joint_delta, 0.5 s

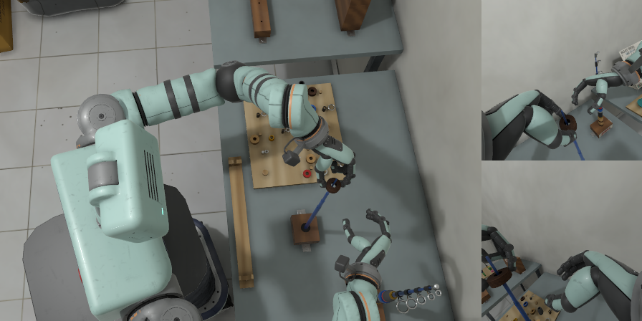R joints 80 97 -54 121 113 -31 80, 516 -174 411, 4 87 -50, 100 -5 -1, 38, tips 13 14 104, 18 65 105, 3 65 106. L joints 97 20 -25 94 104 -122 107, 488 -96 459, -16 -43 -89, -93 36 -1, 14, tips 13 -21 104, 13 -58 105, 5 -37 56. Torso joints 179. Base. Camera 225 -274 1305, 12 32 -94, 93 -37 0

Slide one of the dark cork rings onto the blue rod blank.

R500501500500501500500500t500500500i500500500m500500500 L308465460608336568436492t500495499i501505499m500500500 B500500500
